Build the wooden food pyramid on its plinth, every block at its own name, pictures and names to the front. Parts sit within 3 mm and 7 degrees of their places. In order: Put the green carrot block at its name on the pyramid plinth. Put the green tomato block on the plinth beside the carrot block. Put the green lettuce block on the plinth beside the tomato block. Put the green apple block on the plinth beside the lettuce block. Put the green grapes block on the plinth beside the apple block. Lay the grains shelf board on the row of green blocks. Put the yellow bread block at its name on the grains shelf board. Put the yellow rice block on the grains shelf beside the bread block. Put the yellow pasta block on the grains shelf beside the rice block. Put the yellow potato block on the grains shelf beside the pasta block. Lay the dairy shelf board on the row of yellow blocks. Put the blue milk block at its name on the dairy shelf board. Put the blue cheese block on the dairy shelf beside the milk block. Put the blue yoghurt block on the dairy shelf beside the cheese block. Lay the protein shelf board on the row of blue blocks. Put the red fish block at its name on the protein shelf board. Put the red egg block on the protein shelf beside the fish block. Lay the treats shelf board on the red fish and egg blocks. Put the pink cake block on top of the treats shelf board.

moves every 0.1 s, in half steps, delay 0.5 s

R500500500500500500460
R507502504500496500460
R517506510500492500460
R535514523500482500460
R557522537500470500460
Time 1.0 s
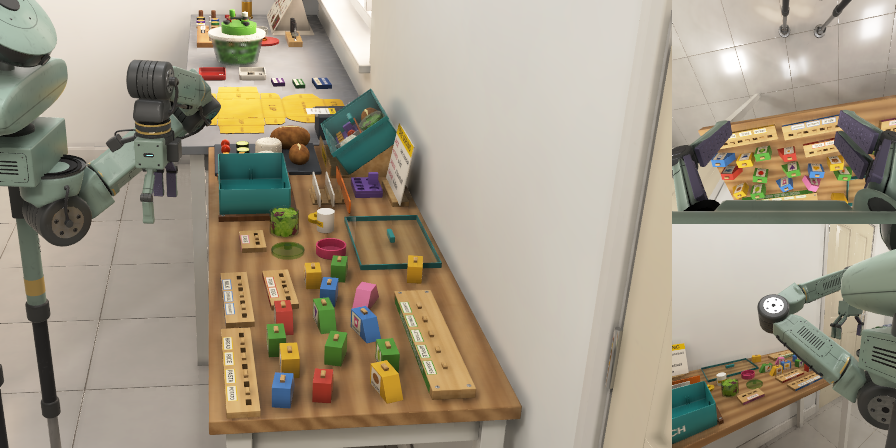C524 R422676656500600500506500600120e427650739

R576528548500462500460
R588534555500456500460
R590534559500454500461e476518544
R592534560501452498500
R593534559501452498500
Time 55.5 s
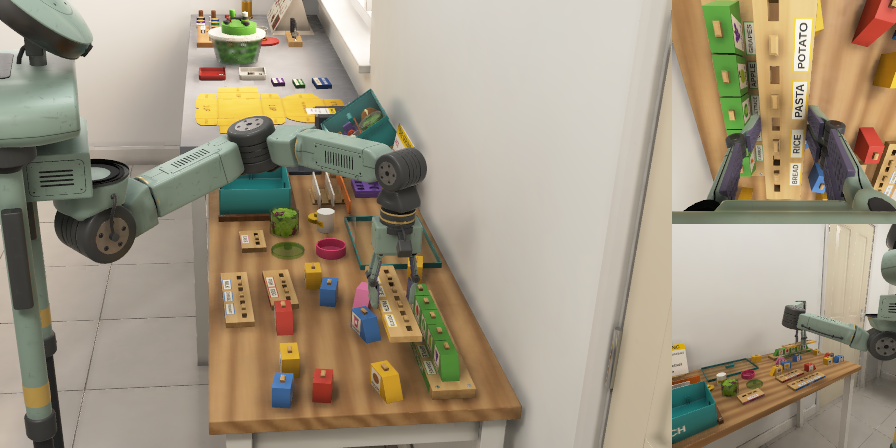C524 R533708639499600500401499487055e463657697

R513500501
R528500503
R540502503
R546506505501498498500
R541508506
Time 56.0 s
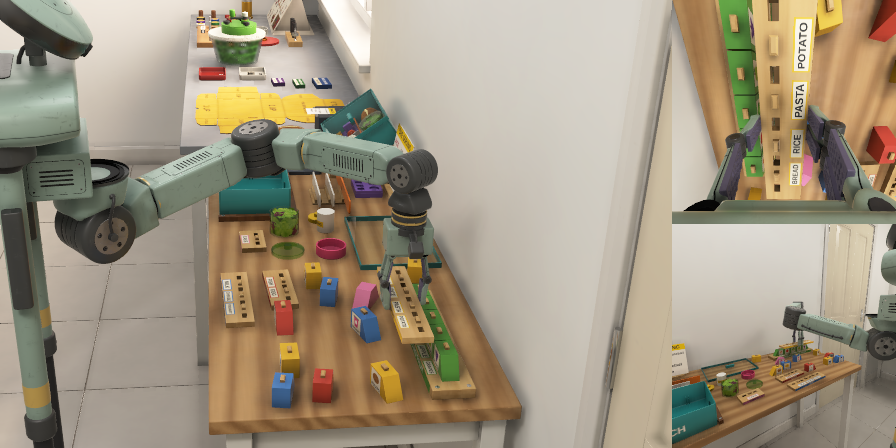C524 R537709640500600500401500488055e466658695

R532510505
R518514501
R507516500
R500516500
R498514499
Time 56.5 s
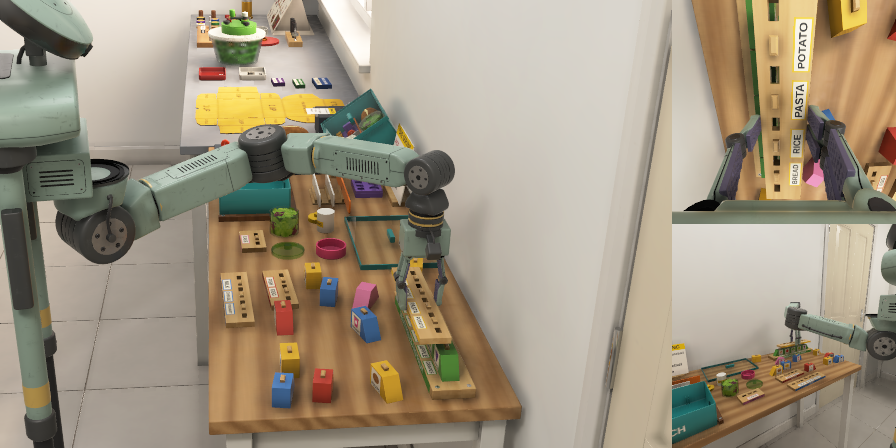C524 R546710641499600500401499487055e469659690

R498514499
R500512500
R500508500
hold
hold
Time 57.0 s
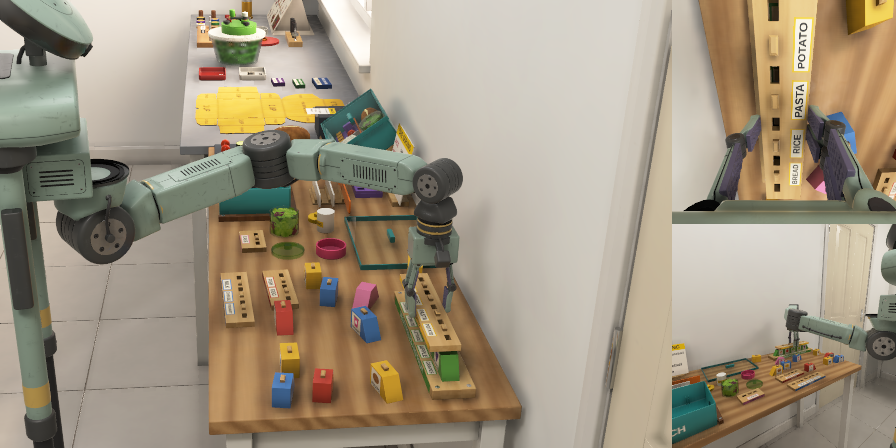C524 R549714642500600500401500487055e471661687

R500502500500500500511
hold
hold
hold
hold
hold
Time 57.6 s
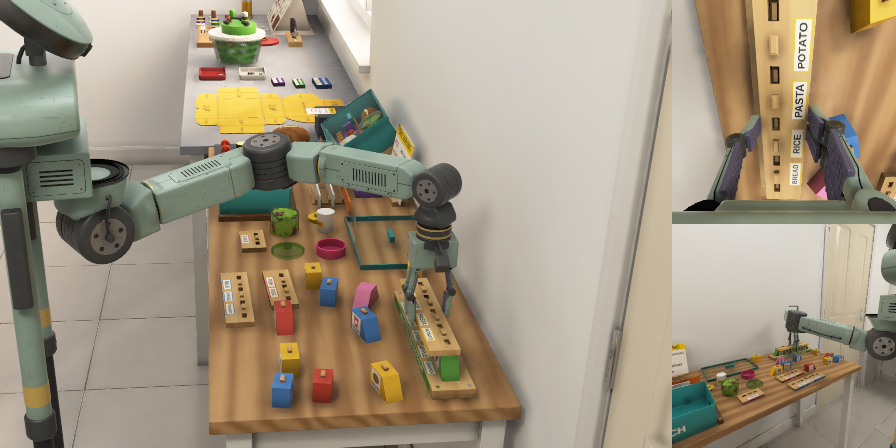C524 R549716642500600500401500487055e471662688

R500492500
R500482500
R492468509
R478458524
R460462546500502500475
R443478564
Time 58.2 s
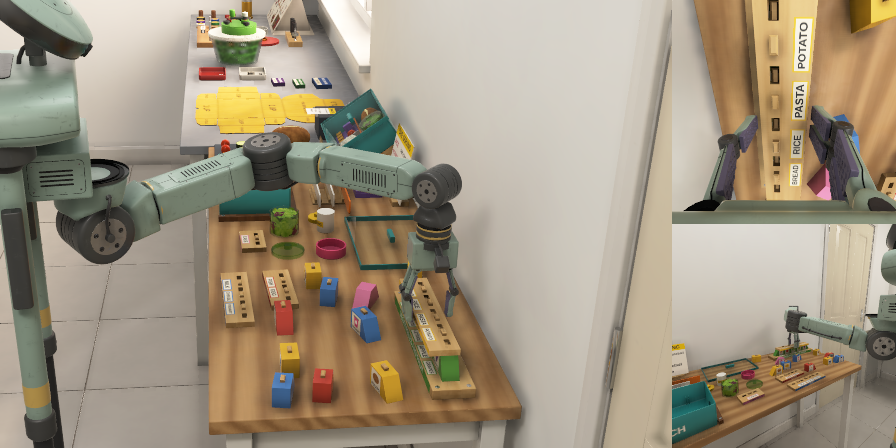C524 R549717642500600500401500487066e471662688

R432492578e435502577
R428498580
R427502582
R427502582
R430502581
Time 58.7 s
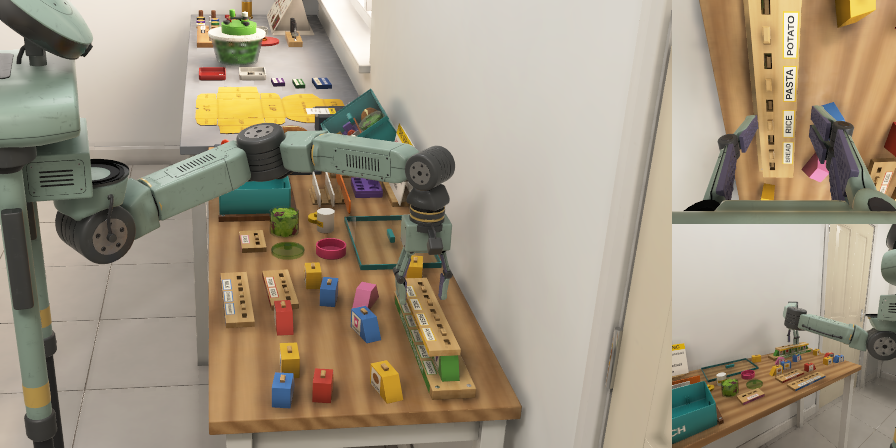C524 R544709647501600500401501487066e467658693

R431502580
R428502580
R428502580
R431502580501502503500
R430502581
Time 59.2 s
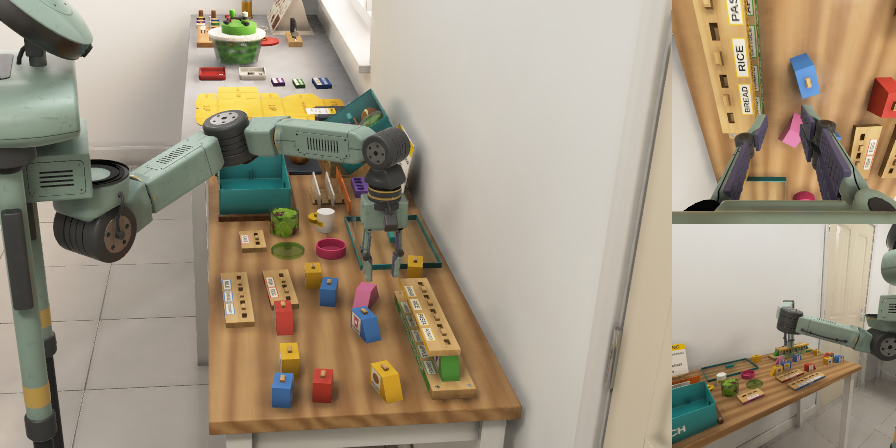C524 R526708667501600500401501488041e447659712

R433510576
R442522565500500500500
R458530547
R477532526
R493522508
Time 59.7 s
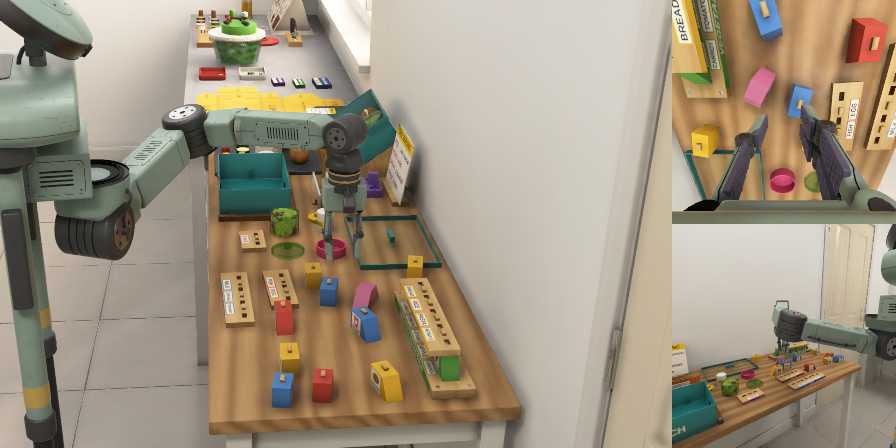C524 R507708688501600500401501488041e425660724

R499512502
hold
hold
hold
R500510500
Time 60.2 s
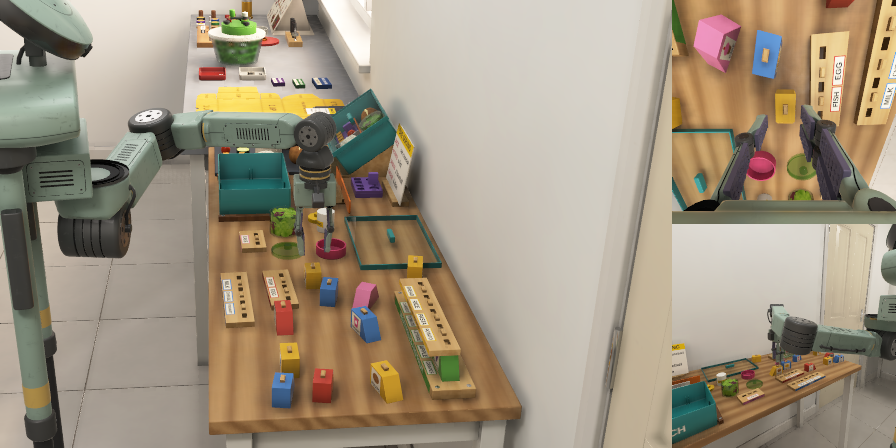C524 R493714703501600500401501489041e407664729

R500522500
R500538500
R498546499
R498544499
R500534500
R502524501
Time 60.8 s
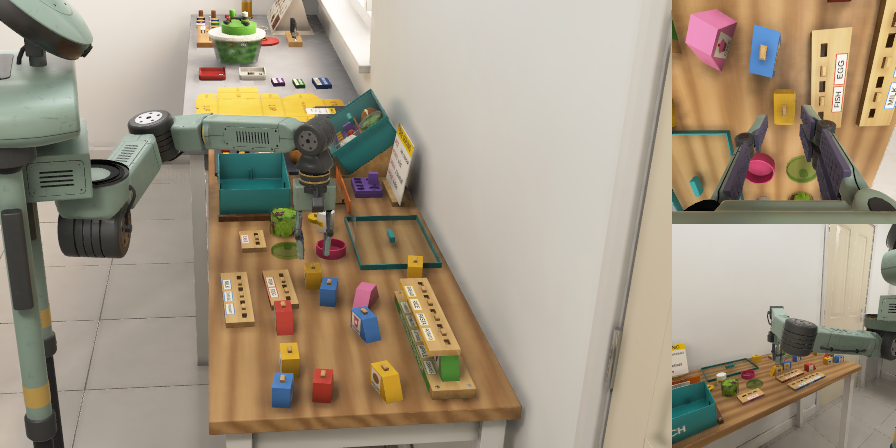C524 R493716703500600500401500489041e407665729

R500514500
R500508500
R500502500
hold
R500498500500500500460
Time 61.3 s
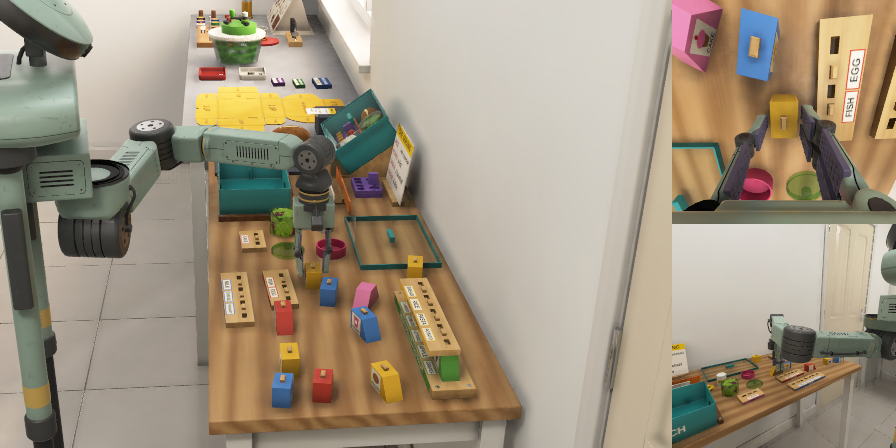C524 R493726703500600500401500489041e407670730

R500500500500500500460
R500500500500500500460
R500500500500500500463
hold
hold
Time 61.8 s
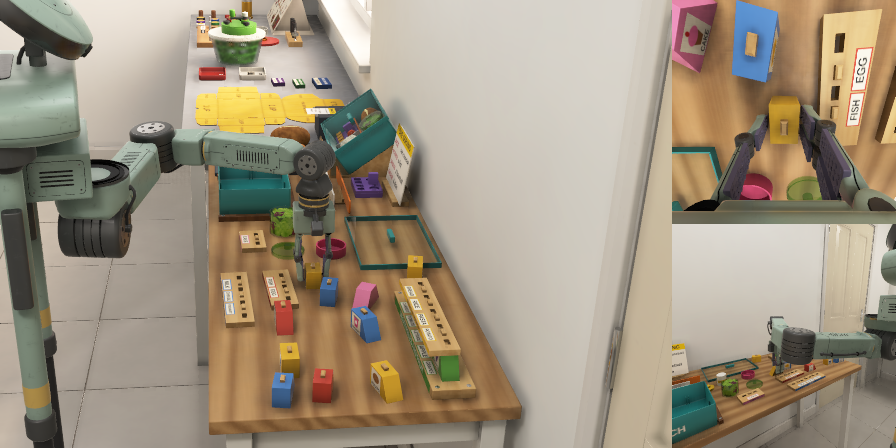C524 R493728703500600500401500489041e407671730

hold
hold
hold
hold
R500486500
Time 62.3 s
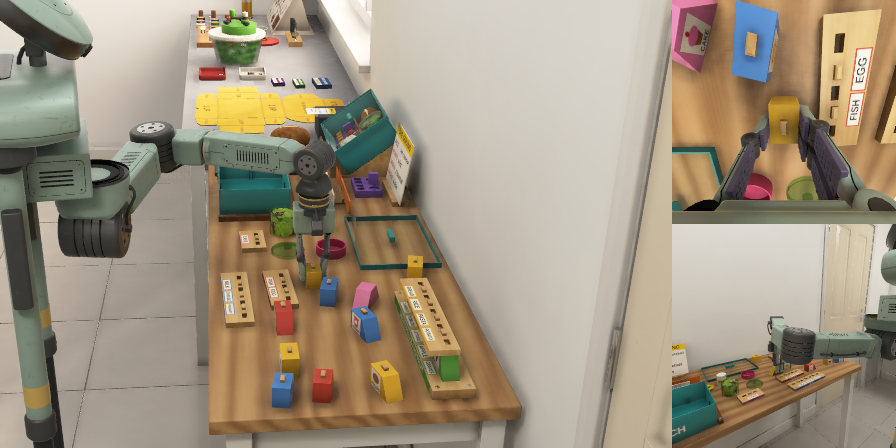C524 R493728703500600500401500489031e407671730

R500468500
R500440500
R504418498
R517410487
R535422472
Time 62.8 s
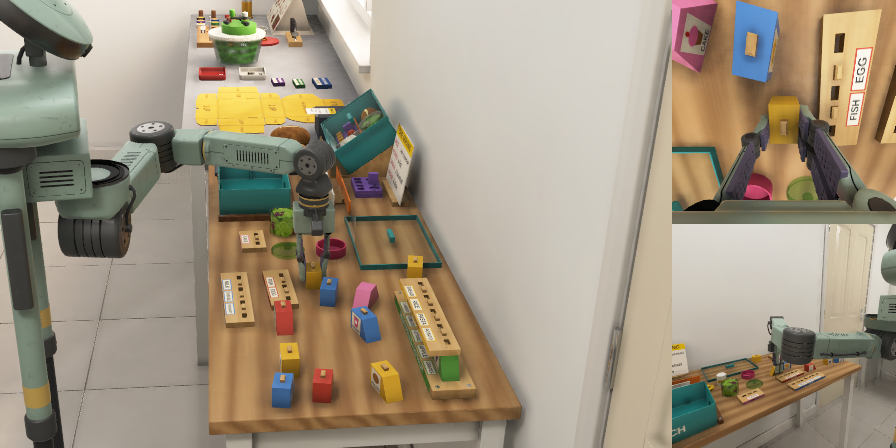C524 R493728703500600500401500489031e407671730

R563446454
R585470441
R591490434
R594494433
R592496432501498498500
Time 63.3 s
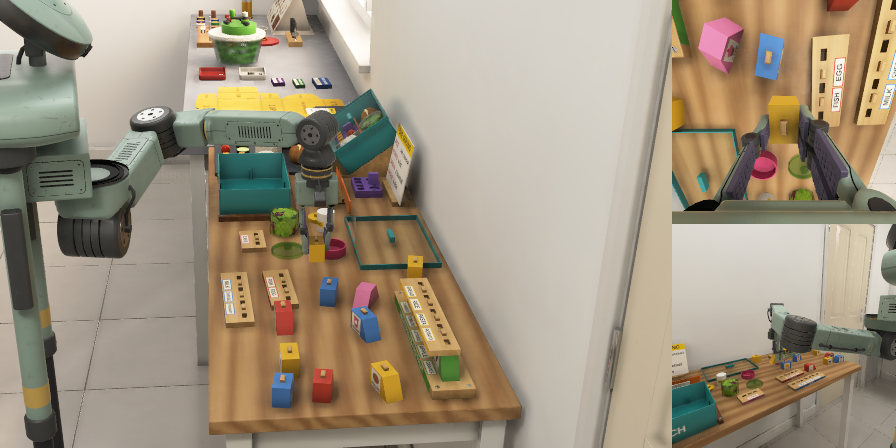C524 R496710701500600500401500489031e409663728

R591498434
R594498433
R593496435
R587496438
R579498443
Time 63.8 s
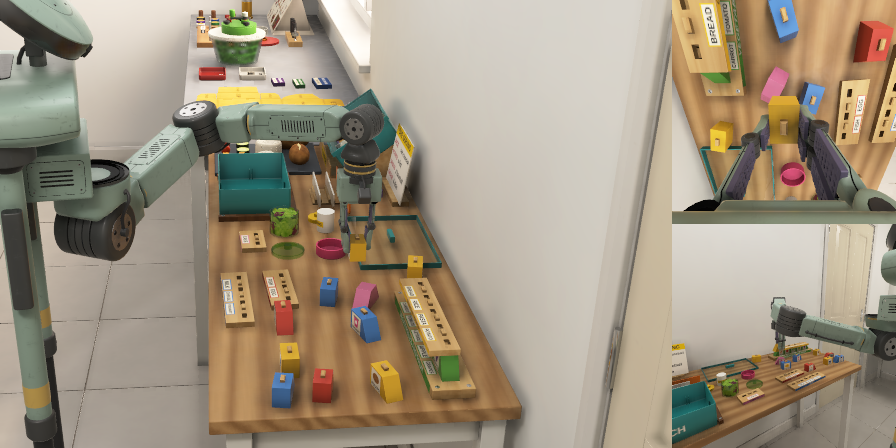C524 R518703686499600500401499489031e433657720

R559500461499498497500
R538500476
R517500491
hold
R500500500
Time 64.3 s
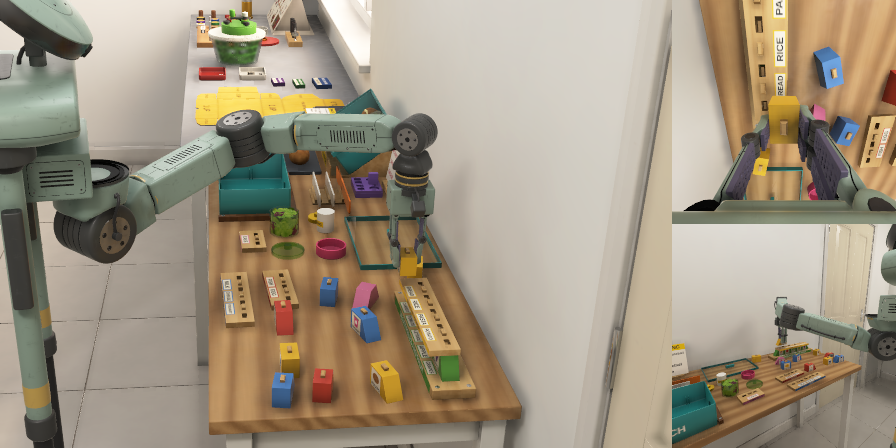C524 R541702669499600500401499488031e457656703

hold
R500502500
R500508500
R500516500
R499524502
R499528502
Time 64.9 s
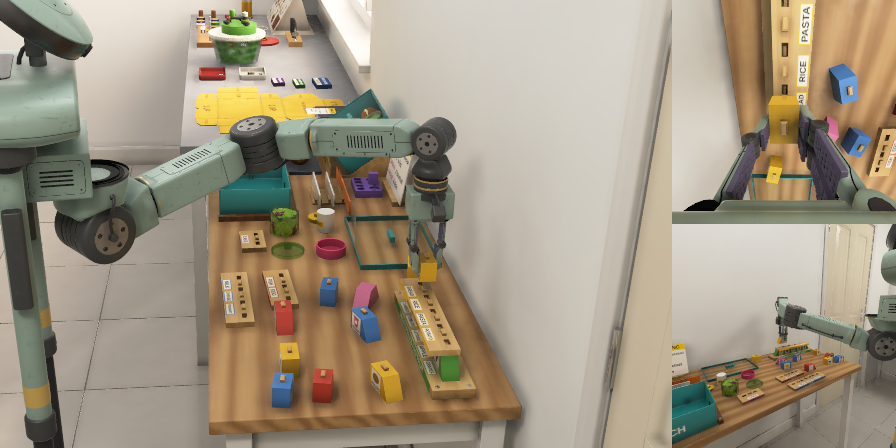C524 R548702664500600500401500487031e465656695

R500524500
R500518500
R500514500
R500512500
R500508500
